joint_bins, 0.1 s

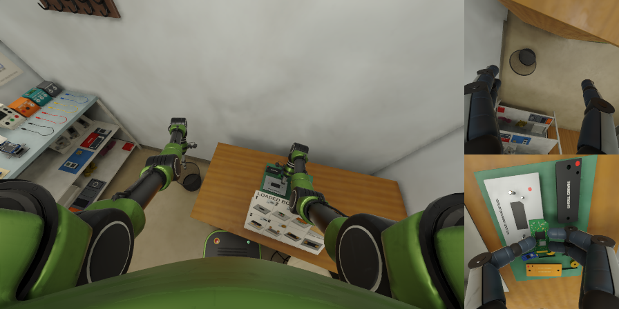R joints 14 22 53 6 -113 4, 507 -310 84, 4 4 -100, 94 -33 2, 16, tips 0 -17 128, 12 16 130, -12 16 131. L joints 8 39 37 -6 -116 -9, 594 305 158, 0 0 -100, -100 0 0, 126, tips 0 75 145, 12 -74 147, -12 -74 147. Torso joints 775. Base. Camera 102 2 1016, 52 2 -86, 3 -100 0

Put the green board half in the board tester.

124 125 126 128 133 131 2 128 128 128 128 128 128 128 128 128 128 128 129 128 128 128 255 128 128 128 128 128 128 128 128 128 128 128 128 128
